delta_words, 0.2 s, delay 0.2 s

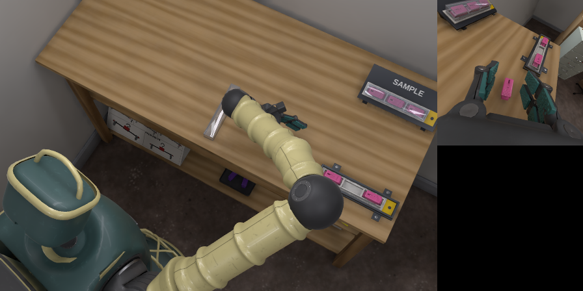R 194 1491 630, 78 59 -19, -22 -1 -97, 56. Camera 1567, -3 93 37, 100 3 0

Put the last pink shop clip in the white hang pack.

R right 13 down 28 near 7 tipaway 0 close 10
